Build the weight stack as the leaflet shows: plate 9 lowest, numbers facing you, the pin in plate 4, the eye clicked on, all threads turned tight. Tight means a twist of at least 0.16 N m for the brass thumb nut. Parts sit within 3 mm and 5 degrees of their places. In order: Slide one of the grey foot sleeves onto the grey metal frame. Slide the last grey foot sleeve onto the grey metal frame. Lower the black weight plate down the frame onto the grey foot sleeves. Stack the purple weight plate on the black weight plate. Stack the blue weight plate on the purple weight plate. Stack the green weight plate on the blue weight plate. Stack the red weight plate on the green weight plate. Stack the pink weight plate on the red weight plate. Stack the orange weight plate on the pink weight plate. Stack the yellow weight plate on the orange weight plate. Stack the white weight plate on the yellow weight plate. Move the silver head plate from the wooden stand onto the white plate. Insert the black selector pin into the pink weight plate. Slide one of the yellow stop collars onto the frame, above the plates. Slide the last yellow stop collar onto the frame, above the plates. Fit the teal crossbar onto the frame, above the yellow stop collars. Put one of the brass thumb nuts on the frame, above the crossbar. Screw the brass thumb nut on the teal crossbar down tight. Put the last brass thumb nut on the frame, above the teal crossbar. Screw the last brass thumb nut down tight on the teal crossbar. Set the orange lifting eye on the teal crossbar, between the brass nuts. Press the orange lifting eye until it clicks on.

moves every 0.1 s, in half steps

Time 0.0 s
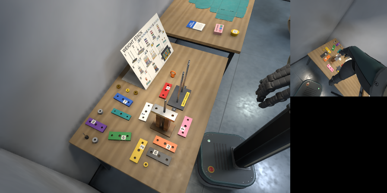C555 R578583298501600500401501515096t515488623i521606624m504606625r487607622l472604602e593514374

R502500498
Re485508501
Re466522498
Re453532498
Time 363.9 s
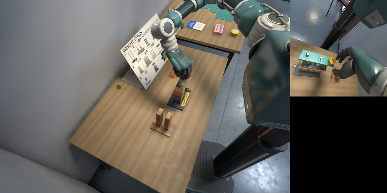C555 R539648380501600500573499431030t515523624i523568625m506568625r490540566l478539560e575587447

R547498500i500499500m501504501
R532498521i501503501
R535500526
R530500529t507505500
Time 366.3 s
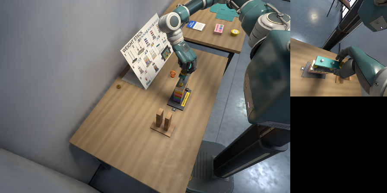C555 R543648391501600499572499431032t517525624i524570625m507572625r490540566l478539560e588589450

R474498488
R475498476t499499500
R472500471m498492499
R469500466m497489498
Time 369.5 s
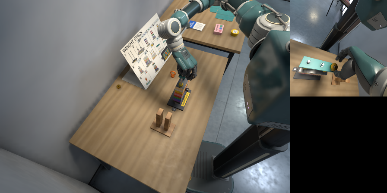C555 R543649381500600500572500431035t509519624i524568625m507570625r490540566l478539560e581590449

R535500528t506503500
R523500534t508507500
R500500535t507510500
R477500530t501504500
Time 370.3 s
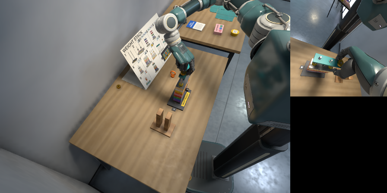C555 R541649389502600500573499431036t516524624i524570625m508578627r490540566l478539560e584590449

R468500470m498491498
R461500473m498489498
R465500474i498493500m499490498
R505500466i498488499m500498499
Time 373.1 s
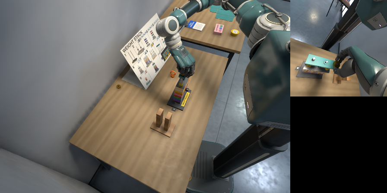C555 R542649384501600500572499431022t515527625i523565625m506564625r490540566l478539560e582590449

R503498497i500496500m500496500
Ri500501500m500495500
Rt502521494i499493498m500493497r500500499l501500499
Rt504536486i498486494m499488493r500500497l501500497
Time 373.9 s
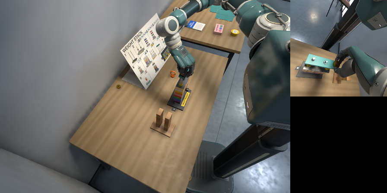C555 R541649384501600500572499431017t514530624i524563625m506561625r490540561l479539555e582590449

Rt508545475i496477490m499480489r500500497l500500498
Rt509549470i496475488m498478487r500500497l500500498
R505498497500502500500m501480488l500501498
R507498497500510498500i495472487m503485491r500501498l500501498
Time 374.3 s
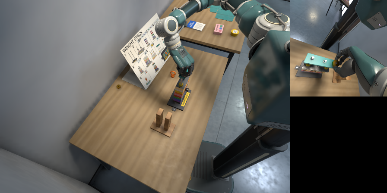C555 R540649383501600500571499430014t516532624i527564625m506556623r491540558l479540553e581590449

R510498500500518498500t506547471
R510498500500522500500
R510500500500522500500r499501499l500501499
R511500498500522498500
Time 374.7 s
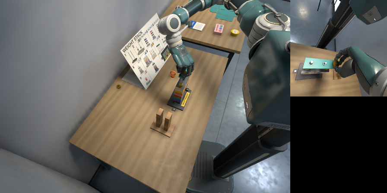C555 R541649384500600499559499419013t511533623i527563625m505557623r490541557l478541551e586590450

R509500498502524498500
R509500498502524498500t513546472r500502499
R509498498500522498500
R509498498500522498500
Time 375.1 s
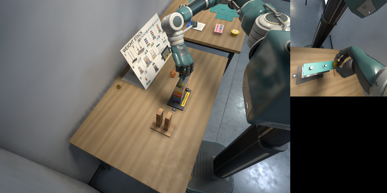C555 R541649384501600499544499410011t508534622i528562625m505557623r490543556l478541551e591589450

R509498498502524498500t516545472i492473486m500483490
R509498498502524498500
R507498497500524500500t519545472
R505498497500524500500
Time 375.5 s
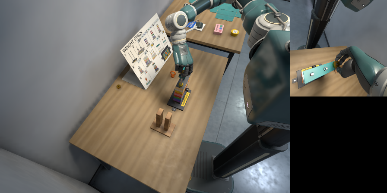C555 R541649384501600499528499404011t505534622i525562624m504557623r490543556l478541551e597589450

R505498497502524500500t522545471
R505498497502524498500
R505498497500524498500
R505498497500518500500t524545470i495472485
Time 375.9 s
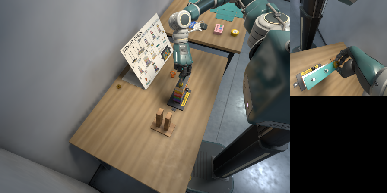C555 R541649384502600499512499401010t505534622i525562624m504557623r490543556l478541551e601589450

R505498495502512500500
R505498495502510500500
R505498497500510500500
R515498495500508498500t512543473i498476489
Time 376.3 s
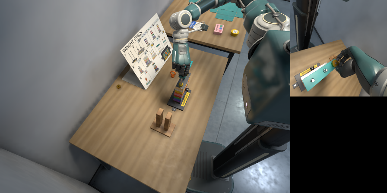C555 R540649384501600499505499400004t510536622i522564625m505546617r490543556l478541551e603588450

R516498493500508498500i498475489m500495498
R516498493500514498500t512544473i497472488m500493497
R516500493500520498500t515543474i495470487m500489495
R517502498500522498500t514538475i495473488m499486493
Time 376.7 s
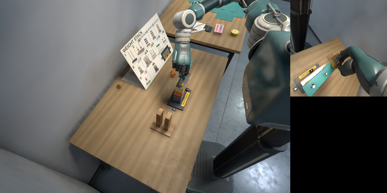C555 R540648383500600499493499400000t507545619i523557624m505553622r490543556l478541551e607588450

R514506503500522498500t514537476i495475489m499481490
R511506505501522496500i496476488
R511506505501524496500m499478488
R511506505500524498500t516537475i494475488m499477487
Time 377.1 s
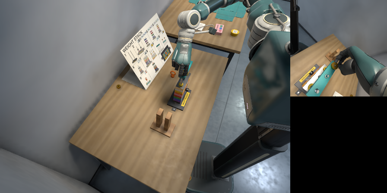C555 R540648383500600499476499403000t506548619i524556624m506555624r490543556l478541551e612587449

R514506503500522498500m499476486
Ri494475487m498474484
Rt512528478m497470481
R500502510502502498500t510523482i494477488l500501500
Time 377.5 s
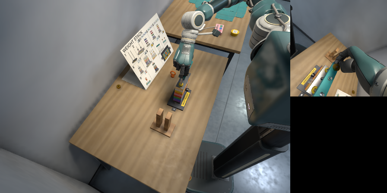C555 R542648382501600498468499405000t512562613i523553624m507560628r490543556l478541551e615587448

Rm497468480
Rt509520484
Ri494477487m497467479
R502500500500500500500t508519485
hold
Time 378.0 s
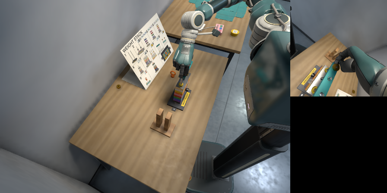C555 R542648382501600498468499405000t513564612i523551624m507561628r490543556l478542551e614587449

Rt508518486
R501500504
Rm497467480
hold
R502500500t506510492i497485491m497473484r500500501l501499501
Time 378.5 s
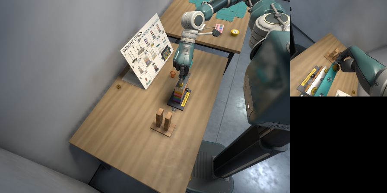C555 R542648381501600498468499405000t513564612i523550624m507561628r490543556l478542551e614587449

R501500494t503486506i501502498m498491493r500499502l501498503
R499500494t500462512i503520501m499508497r500498505l500499505
R499500496t500457513i504526503m499513499r500498508l501498507
Rt501465509m500512500l500499505
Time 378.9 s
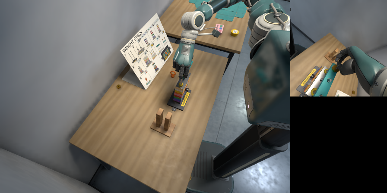C555 R541648380501600498468498405005t513547618i525567624m506567626r490541561l478540556e613587449

Rt501466507i500508501r500499505l501499503
Rt502464505i500501500r500500502
Rt503462505r500500501
Rt503459504i500499500
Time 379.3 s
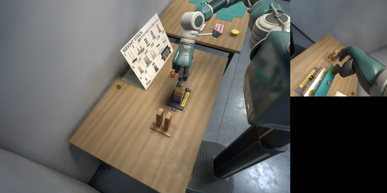C555 R541647379501600498468498405019t515540619i525574625m506573626r490540566l479539559e612587449

R507508508t503456504i499499500
Rt503456502m500500499
Rt502461501
Rt503460501
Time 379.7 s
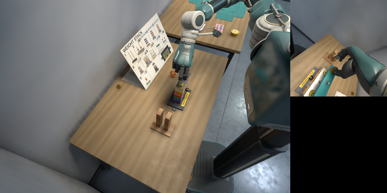C555 R541646379500600498468499405031t516528622i524573625m506573625r490540566l479539559e612587449

R506506511
R508496512t504462500
R507492508498492500500t502479498
R500486498500478500500t497518501
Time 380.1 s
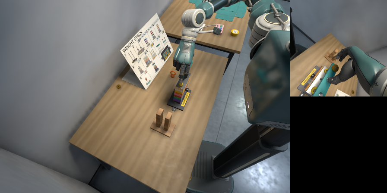C555 R542645382501600498470499405067t519491623i524573625m506573625r490540566l479539559e613587449

R499490496502460500500t496527502
R500496502502442498500t497523500
R501498506502428498500
R500500508500422500500t499505499
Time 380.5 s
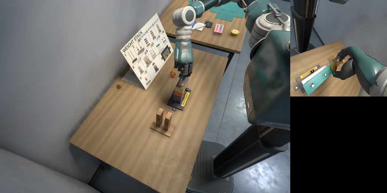C555 R542644382502600500511500401040t515519624i524573625m506573625r490540566l479539559e602589450

R502500509500424500500t500502500
R503500507502432500500
R503500505502444500500e449498497
R502500502502458500500
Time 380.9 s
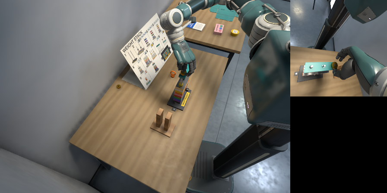C555 R542644385501600500558499419038t515521624i524573625m506573625r490540566l479539559e588590450

R502498502502470500500
R502498500502478500500
R502500500500486500500
hold
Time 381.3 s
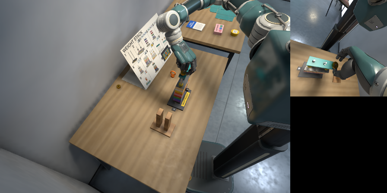C555 R542644385501600501572500430038t515521624i524573625m506573625r490540566l479539559e583590449

hold
R501504494500494500500
R502508492500486500500
R502512492500480500500
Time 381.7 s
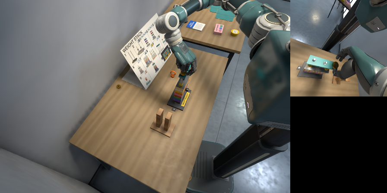C555 R542645385501600500575499434038t515521624i524573625m506573625r490540566l479539559e581590449

R504516493500478500500
R503516495500486500500
R503514497
R502508498
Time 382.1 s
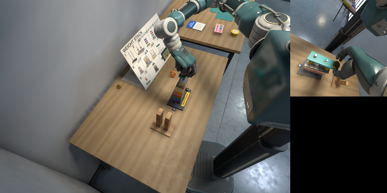C555 R542648384501600500582499443038t515521624i524573625m506573625r490540566l479539559e578592448

R503502497502500500500
R501500496
hold
hold
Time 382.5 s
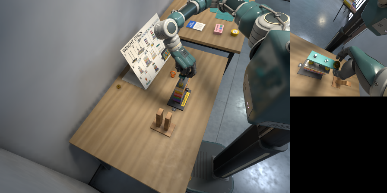C555 R542649384501600501582500443038t515521624i524573625m506573625r490540566l479539559e578592448

hold
Rt500504500i500496500m500495500
hold
Ri500496500m500495500
Rt500503500i500496500m500495500
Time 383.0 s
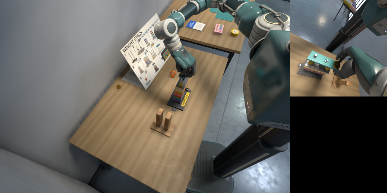C555 R542649384501600501582500443029t515524624i524569625m506568625r490540566l479539559e578592448

Rt500503500m500495500
Rt500503500i500496500m500495500
Rt500503500i500496500m500495500
Rt500499500m501500500
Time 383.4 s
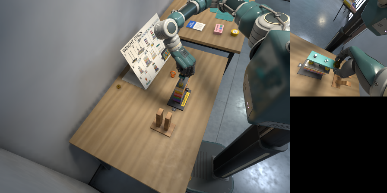C555 R542649384501600501582500443024t515526624i524564625m506564626r490540566l479539559e578592448

Ri500496500
Ri500496500
Rt501520495i498492498m499489496r500500499l500500499
Rt503535486i497485494m499482492r500500497l500500497
Rt503533487
Rt504536484i497483493m499481491r500500497l501500497
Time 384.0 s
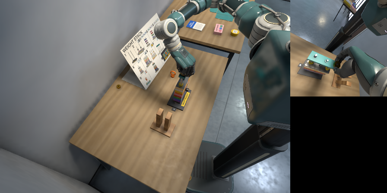C555 R542649384501600501582500443019t515529624i524562625m507563625r490540563l479539557e578592448

Rr500500497
Rr500500497l501501498
Rr500500497l500500498
R501500496500504500500
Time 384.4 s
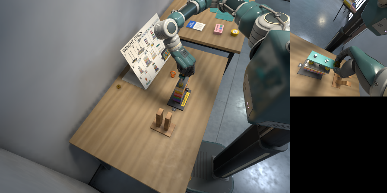C555 R542649384501600501582500443018t516529624i524562625m508563625r490540560l479540554e578592448

R501500496500514500500r500501497l500500498
R500498498500522500500t504538482i497482493m497480490l500501498
R501498496500524500500t506542478i497480491m496477488
R501500496500524500500t508546474i496478490m496474486r499501499l500501499
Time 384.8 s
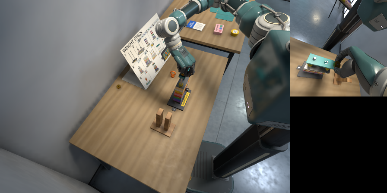C555 R542649384501600501574499432018t513529624i524561625m510563625r491541557l479540552e581592449

R501498496500524500500t509548472m495473485l500501499
R499498496500524502500i497478490r499501499
R495498493500524502500t514548472i500477489r500501499l500501500
R499498494500520500500
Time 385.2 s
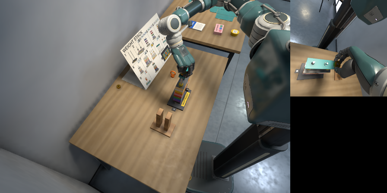C555 R542649384501600500561499421015t512531623i528560624m505561625r490542556l478541551e586592449

R505498497500514500500
R501498494500510500500
R499498494500510500500
R499498494500510502500
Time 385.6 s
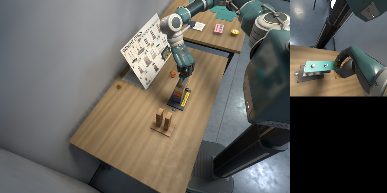C555 R542649384502600500554499416016t512530623i521563625m505560624r490542556l478542551e588591450

R503500497502508500500i498474488m500478488r500501500
R504500499500512500500
R504498499500518500500
R508498500500516500500
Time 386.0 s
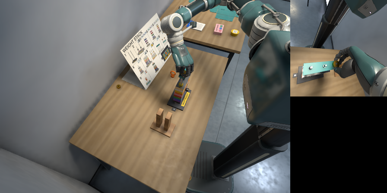C555 R541649384501600500546500411015t514530624i528561625m506558624r490543556l478542551e591591450

hold
hold
Rt507530487i496493497m500499498
Rt499487500i500511499m501511498
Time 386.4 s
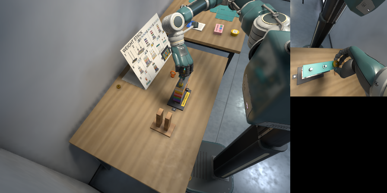C555 R541649384501600500542500409015t514531623i528562625m506558624r490543556l478542551e593591450

Rt498481500i498511499
Ri498511498m502511497
Rt499488500i499506501m500512501
Rt501502501i497501502m498506503
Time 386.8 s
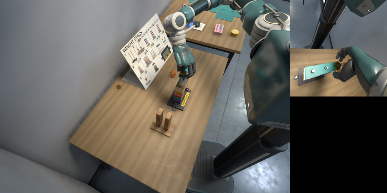C555 R543649384501600500543499410047t512513623i526575623m507573621r490543556l478542551e593591450

Rt501507501i497498502m497500504
R500500498t501508501i496497501
Rt501505500
hold
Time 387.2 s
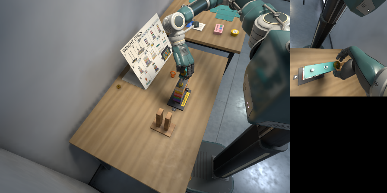C555 R542649384501600500543499410038t513520624i522573626m504573625r490543556l478542551e593591450

Ri499500500
Rt500501500
Rt502502500i502498500m502498500r500497510l501497508
R500500498500494500500t502506499i502497499m502497499
R500498498500486500500t503522494i501489497m501489496r500499505l501499504
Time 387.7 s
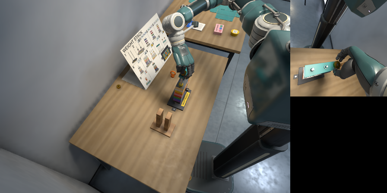C555 R542649384501600500546499411030t515525624i523570625m506570625r490540565l479539558e592591450

R500498498502474500500t501505499i500497499m500497499r500500502l500500502
R501498496502464500500t500495501i501503501m500503501e467498499
R501496494500464500500t499493502i501505502m501506503
R501496496500470500500t499494501m500503501
